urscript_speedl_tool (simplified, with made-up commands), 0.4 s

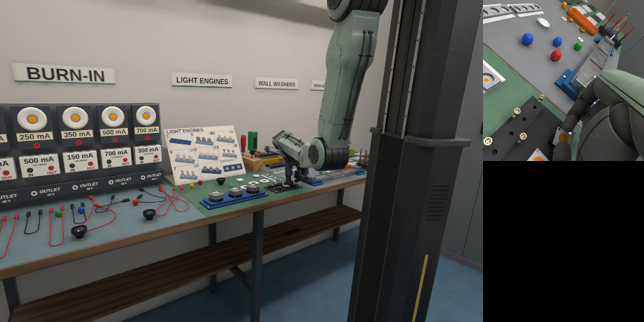R 258 415 1229, 1 100 3, 75 -3 66, 6, tips 22 38 128, 24 74 131, 8 53 80, -13 50 71. Base. Camera 1233, 0 24 97, 100 -2 0

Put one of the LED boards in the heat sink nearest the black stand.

speedl(in_tool([0.030, -0.128, -0.096, -0.02, 0.27, 0.11]), a=5)
rq_move(255)
set_thumb([0.000, 0.000, 0.000])
set_index([0.000, 0.000, 0.000])
set_middle([0.000, 0.000, 0.000])
set_ring([0.000, 0.000, 0.000])
set_base([0.000, 0.000, 0.000])
